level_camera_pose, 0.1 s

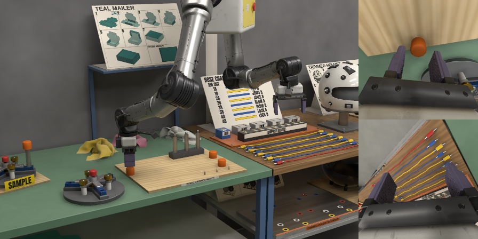R 423 451 1875, 6 100 3, -100 5 5, 94. L -199 609 1762, 0 100 0, 12 0 -99, 46. Base. Camera 672, 0 25 97, 100 2 0
R606613719506600503400505505094 L450652690500600500512500401046 B500500500

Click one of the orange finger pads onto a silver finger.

L450657690500600500512500401047
